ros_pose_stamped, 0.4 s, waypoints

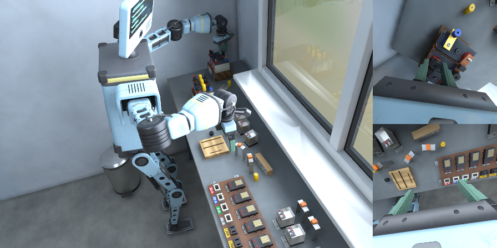R 332 -436 250, 0 1 -100, 0 -100 -1, 110. L 606 455 167, 0 0 -100, -95 -32 0, 31. Base. Camera 96 -1275 1113, 7 76 -65, 96 -22 -15
right_pose: {position: {x: 0.3325, y: -0.4361, z: 0.2501}, orientation: {x: -1.000, y: 0.000, z: -0.001, w: 0.005}}
right_gripper: {position: 0.1100}
left_pose: {position: {x: 0.6057, y: 0.4553, z: 0.1672}, orientation: {x: 0.813, y: -0.583, z: 0.000, w: 0.000}}
left_gripper: {position: 0.0305}
base: {forward: 0.0000, left: 0.0000, turn_left: 0.000}

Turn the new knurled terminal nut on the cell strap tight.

right_pose: {position: {x: 0.3325, y: -0.4363, z: 0.2501}, orientation: {x: -1.000, y: 0.000, z: -0.001, w: 0.005}}
left_pose: {position: {x: 0.6049, y: 0.4552, z: 0.1664}, orientation: {x: 0.964, y: -0.266, z: 0.000, w: -0.001}}
left_gripper: {position: 0.0000}
base: {forward: 0.0000, left: -0.0001, turn_left: 0.000}
